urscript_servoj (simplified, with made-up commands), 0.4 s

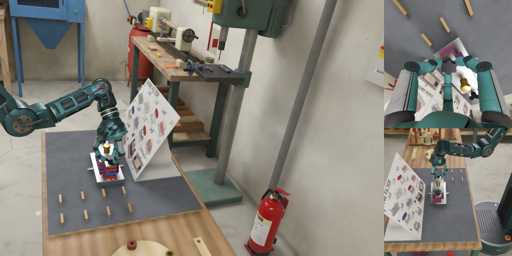R joints -17 27 82 -41 -100 -107, 535 64 122, 1 0 -100, -41 91 0, 31, tips 0 -22 152, 22 13 152, -20 12 152. Torso joints 736. Base. Camera 305 -897 757, 44 78 -44, 90 -42 14
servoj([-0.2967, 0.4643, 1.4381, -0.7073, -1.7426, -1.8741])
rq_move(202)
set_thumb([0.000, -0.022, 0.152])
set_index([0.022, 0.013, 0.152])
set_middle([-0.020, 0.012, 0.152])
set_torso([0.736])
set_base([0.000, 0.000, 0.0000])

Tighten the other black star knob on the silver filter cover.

servoj([-0.3040, 0.5073, 1.3662, -0.7362, -1.8521, -1.7139])
rq_move(228)
set_thumb([0.000, 0.006, 0.136])
set_index([-0.013, -0.008, 0.127])
set_middle([0.013, -0.007, 0.128])
set_base([0.000, 0.000, 0.0004])
